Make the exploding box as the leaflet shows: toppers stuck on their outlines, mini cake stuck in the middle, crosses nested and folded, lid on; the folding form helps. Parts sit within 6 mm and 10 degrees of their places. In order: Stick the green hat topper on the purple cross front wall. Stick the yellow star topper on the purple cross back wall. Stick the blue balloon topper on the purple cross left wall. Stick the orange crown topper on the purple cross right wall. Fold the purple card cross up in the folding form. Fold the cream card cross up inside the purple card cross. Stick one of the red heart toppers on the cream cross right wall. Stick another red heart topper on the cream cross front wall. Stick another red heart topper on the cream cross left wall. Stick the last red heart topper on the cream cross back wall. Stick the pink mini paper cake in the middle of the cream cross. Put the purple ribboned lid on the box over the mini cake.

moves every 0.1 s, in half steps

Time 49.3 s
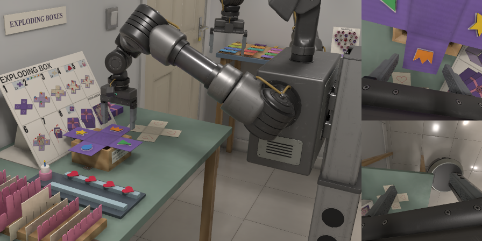C521 R547598689500600500600500490110e609529701 L454643602500600501408500540092e478552547

L574494592498484500500
L580528601498482500500
L575562594500482500500
L567580583502484500500
L550576561502488500500
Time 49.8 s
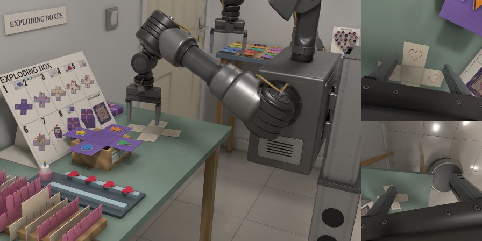C521 R548598689500600500599500490110e609529701 L472648625500600500404500526092e486561568

L532560538
L513534518500496500500
L505516505
hold
hold
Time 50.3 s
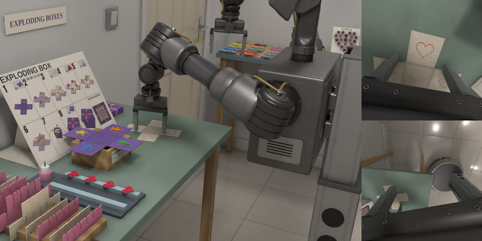C521 R547598689500600500600500490110e609529701 L478660632500600500402500521092e488568574

hold
hold
hold
L500514498500502500487
L499526496e498510502
L499524496
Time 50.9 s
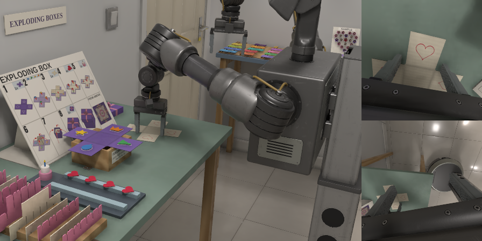C521 R548598689500600500599500490110e609529701 L478661632500600500402500522081e488569574

hold
hold
hold
hold
L500504500500500500483
hold
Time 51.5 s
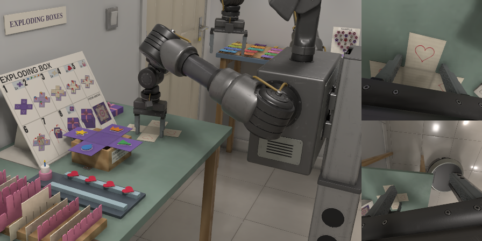C521 R548598689500600500600500490110e609529701 L478663632500600500402500522071e487569574

hold
hold
L500498500
L500488500500500500497
L500468500
L500444500
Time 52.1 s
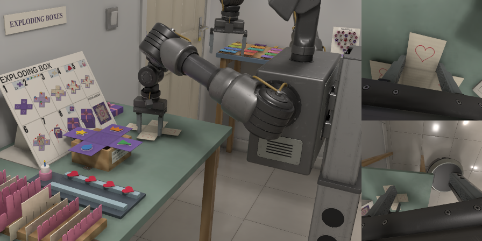C521 R547598689500600500599500490110e609529701 L478660632500600500402500522064e488567574

L500422498
L497406492
L487410478500502500500
L471426452500504500500
L455454428500506500500e476456433
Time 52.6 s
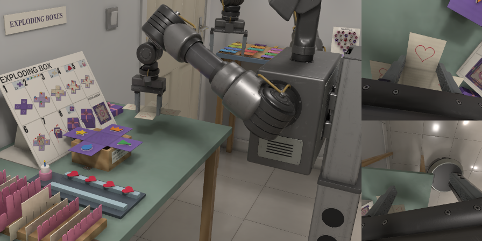C521 R548598689500600500599500490110e609529701 L475639627500600500403500524064e489554567

L445480415500508500500e466468424
L442496410500508500500e464480420
L442500412500508500500
L444500409498508500500
L444500409500510498500
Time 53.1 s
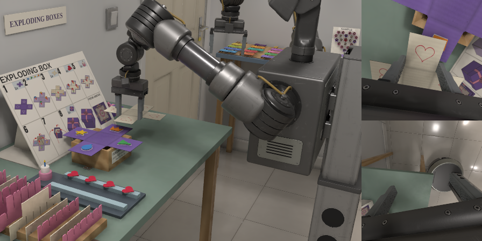C521 R547598689500600500600500490110e609530701 L462637607499600500404499530064e480549547

L442500408500510500500
L442500408500508500500
L442500410498508500500
L444500411498508500500e482508434
L448502419500508500500e485508440
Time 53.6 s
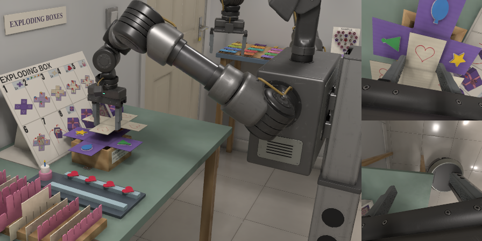C521 R547598689500600500600500490110e609530701 L446637581500600500408500538064e474549528

L455508430500508500500e486510449
L468512448e487516464
L481514470e487522478
L492512487
hold
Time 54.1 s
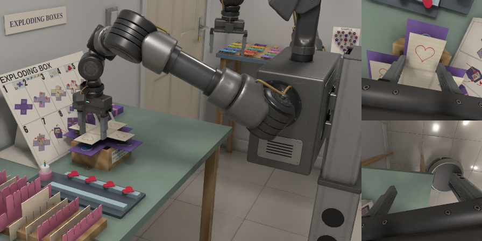C521 R547598689500600500600500490110e609529701 L438640570500600500409500541064e471553519

hold
hold
L502518500
L504532499
L502528500
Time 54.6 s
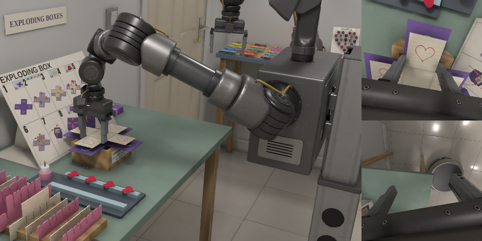C521 R548598689500600500599500490110e609529701 L439643569500600500409500541064e470555519

hold
hold
hold
hold
L500500500500500500512
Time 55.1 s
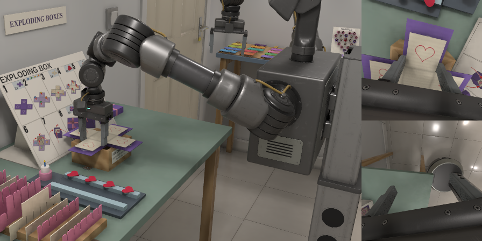C521 R547598689500600500600500490110e609529701 L439644569500600500409500541064e470555519

hold
hold
hold
L500492498
L499478492
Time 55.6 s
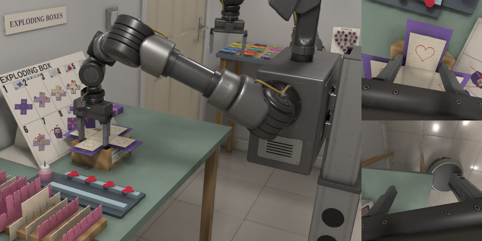C521 R547598689500600500599500490110e609529701 L439643569500600500409500541076e470555519

L491468467
L479464428
L468474394
L461494372
L467530388
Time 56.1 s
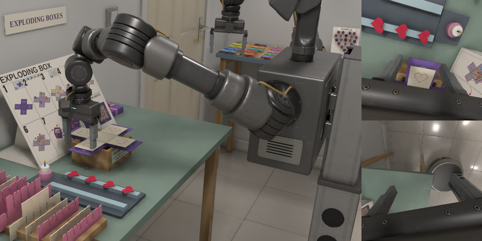C521 R548598689500600500600500490110e609529701 L433638550500600500409500541076e472552503

L480570430
L492584471
L497566492
L498536500
L500514500
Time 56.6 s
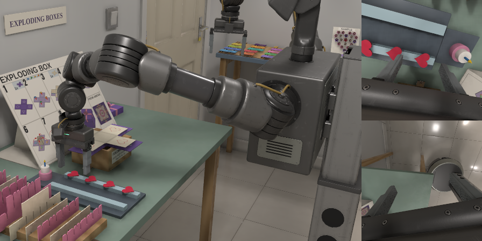C521 R547598689500600500599500490110e609529701 L430653540500600500409500541076e469562497

hold
L502500500
hold
L500500500500502500467
hold
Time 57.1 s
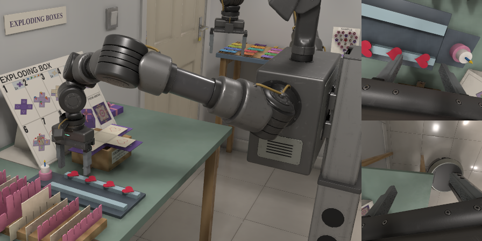C521 R547598689500600500600500490110e609529701 L430654540500600500409500542076e469562497

L500500500500502500500
hold
L500502500
L502514500
L502524500e493526493
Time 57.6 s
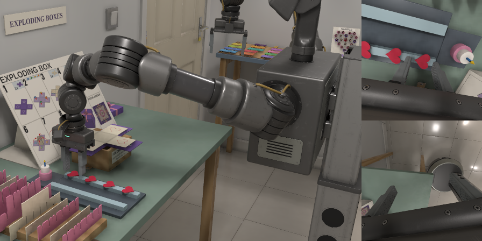C521 R548598689500600500600500490110e609529701 L430655540500600500409500543043e468563497

L500520498e493526493
hold
hold
hold
hold
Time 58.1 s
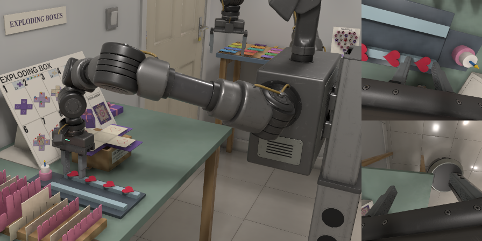C521 R548598689500600500599500490110e609529701 L430657540500600500409500542043e468566496

hold
L500500500500500500485
hold
hold
hold
L502490500
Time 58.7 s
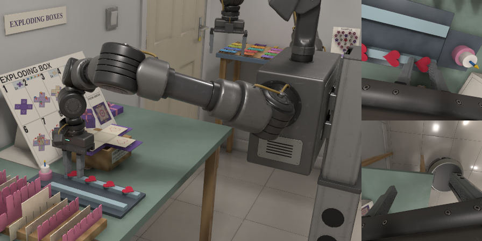C521 R547598689500600500600500490110e609529701 L430657540500600500409500542032e468566496

L502472500
L500438502500502500496
L503404506500504500500
L513398534500526500500
L530422576500560500500e517440558
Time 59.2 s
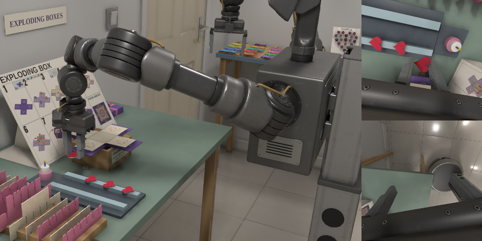C521 R547598688500600500600500490110e609529701 L431640543500600501413499549032e471557497

L541456613498590500500
L545484629498602500500
L548498634500606500500
L548506632502606498500
L548512630502604498500e518490610
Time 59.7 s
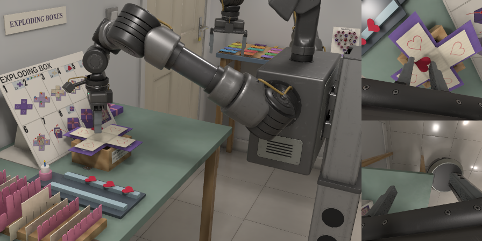C521 R547598689500600500599500490110e609529701 L443635575500600500482500598032e473549522

L547522622500598500500
L537526600500580502500
L524528563502552500500
L510522527502524500500
L503512508502510500500
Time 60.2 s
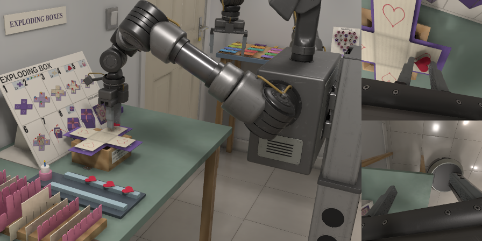C521 R548598689500600500599500490110e609529701 L451641596500600500540500592032e477550542

hold
hold
hold
L500508500
L500516498
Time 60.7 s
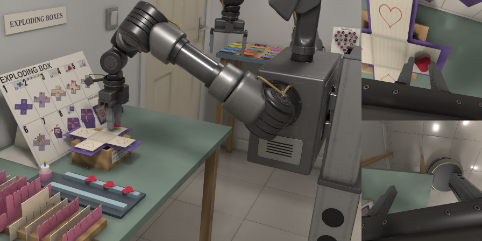C521 R548598689500600500600500490110e609529701 L451642596500600500541500591032e477551542

L500518498
L498512500
L500506500
hold
L500498500
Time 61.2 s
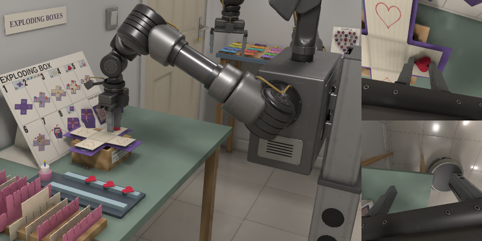C521 R548598689500600500599500490110e609529701 L451644596500600500541500591032e476552542

L500492500
hold
hold
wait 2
L500500500500500500512
hold
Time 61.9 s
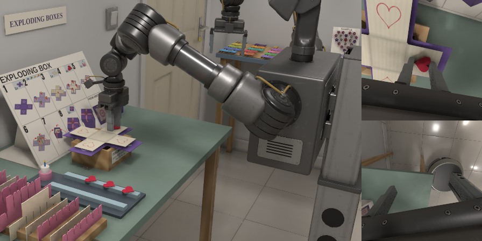C521 R547598689500600500599500490110e609529701 L451643596500600500541500591032e476552542

hold
hold
hold
hold
L499496496500498500500
L504482483500490500500
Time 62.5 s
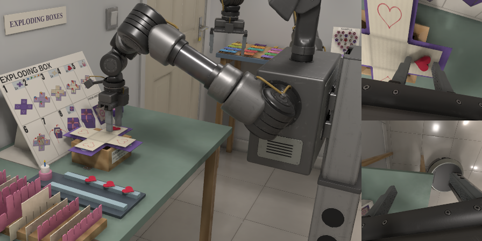C521 R547598689500600500600500490110e609529701 L451643596500600500541500591044e476552542

L511468464500478500500
L521464424500456500500
L530466388500434500500
L535470365500420500500
L538478359500416500500
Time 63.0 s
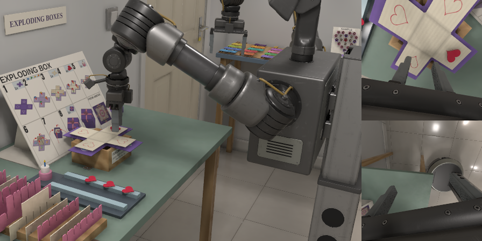C521 R547598689500600499600500490110e609529701 L456635575499600500498500600044e475546518

L538498361500418498500
L538518363500418498500
L539542365500418498500e513534369
L537556369500420498500
L536564373498424498500
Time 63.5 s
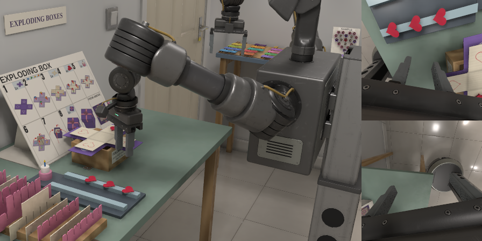C521 R547598689500600499599500490110e609530701 L465639544499600501438499578044e477553482

L533564384498430498500
L524556416500450498500
L515544449500470500500
L505524479498486500500
hold
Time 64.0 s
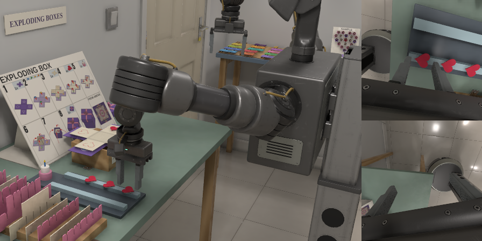C521 R547598688500600500599500490110e609529701 L471653522500600501409499542044e481565465

L500500502
hold
hold
L500514500500502500500
L500526500
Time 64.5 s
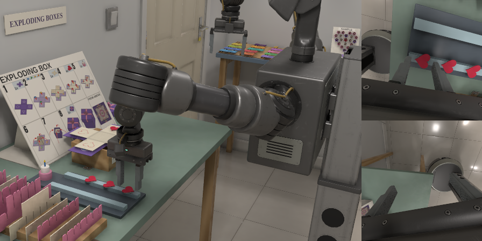C521 R548598689500600500600500490110e609529701 L471654521500600500409500542044e480565465

L500522500
hold
hold
hold
hold
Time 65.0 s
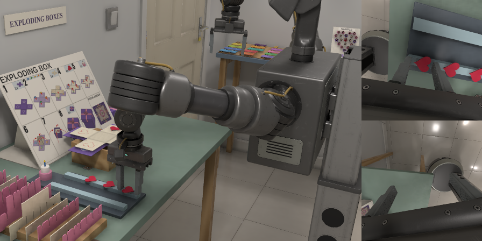C521 R548598689500600500600500490110e609529701 L471657521500600500409500542044e479567465

L500500500500500500485
hold
hold
hold
L500496500500502500500
L501482504500510500496e504484501
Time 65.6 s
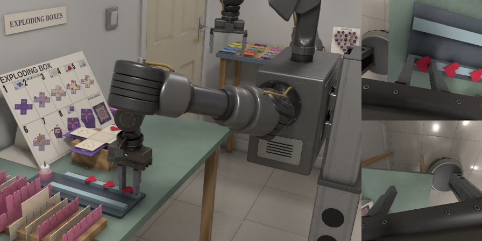C521 R547598689500600500599500490110e609529701 L471657521500600500410500543032e479567465

L498466512500522500500e505472507
L494450529500548500500e502462524
L488440544500576500500e498456539
L486436557500596500500e495450549
L487438561500604500500e494452555
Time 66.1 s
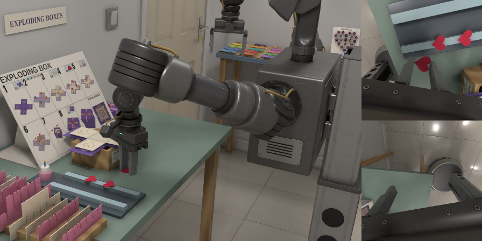C521 R547598689500600500599500490110e609529701 L469645530500600500441500581032e480557472

L487446563500606500500e494456557
L487456563500608500500e495462559
L485472563500608500500e493472560
L485486561500608500500e489480560
L485496561500608500500e489486560
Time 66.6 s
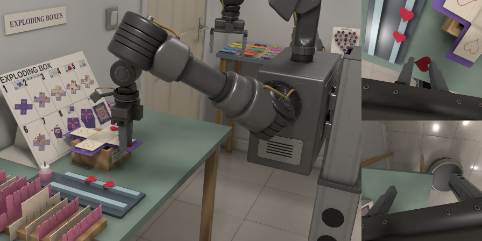C521 R548598689500600500599500490110e609529701 L466635546500600500532500595032e478548488

L485500563500608500500e489488562
L487506561500606500500e491492562
L487508563502608500500e491494562
L487510561502608500500e493496562
L487512561500606500500e495496563
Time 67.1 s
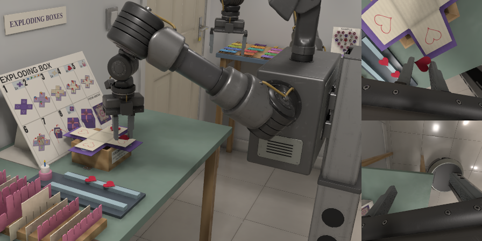C521 R547598689500600500599500490110e609529701 L462636560500600500593500537032e475546505

L486514559500602500500e497498563
L488516552500592502500e498500557
L491520538502566502500
L495522521502538500500
L497514509500518500500
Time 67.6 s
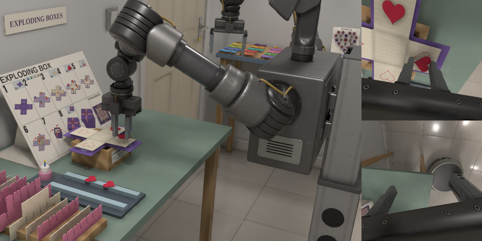C521 R548598689500600500599500490110e609529701 L460640573500600500593500464032e474547517

L498506500500506500500
hold
L502500500
hold
hold
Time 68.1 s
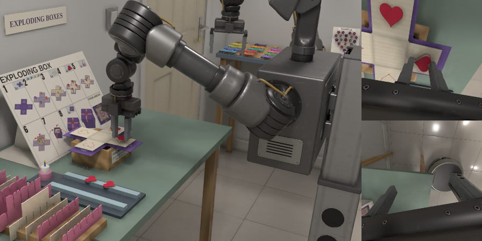C521 R547598689500600500600500490110e609529701 L459642574500600500591500459032e474547518

L500508500
L502516500
L502516500
L500512500
hold
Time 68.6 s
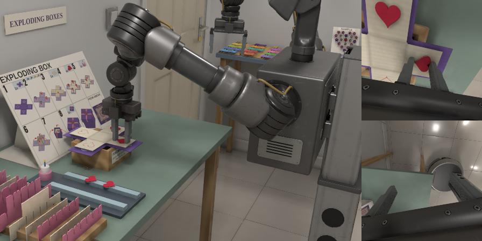C521 R547598689500600500600500490110e609529701 L460644574500600500591500459032e473549518

hold
L500498500
L500494500
L500492500
hold
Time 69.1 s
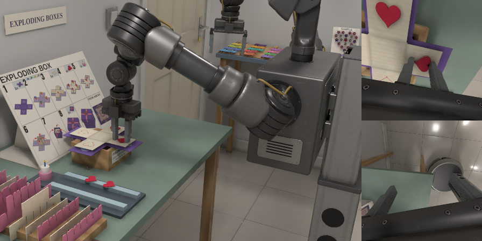C521 R547598689500600500600500490110e609529701 L459643574500600500591500459032e473548518

hold
hold
hold
L500500500500500500512
L500500500
hold
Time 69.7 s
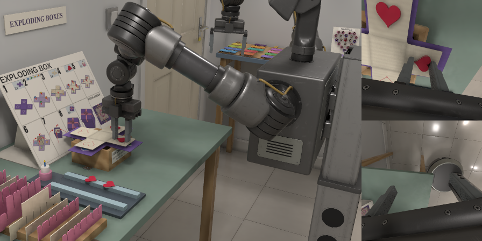C521 R547598689500600500600500490110e609529701 L459643574500600500591500459040e474548518

hold
hold
hold
L501494492
L499482478
L498476446
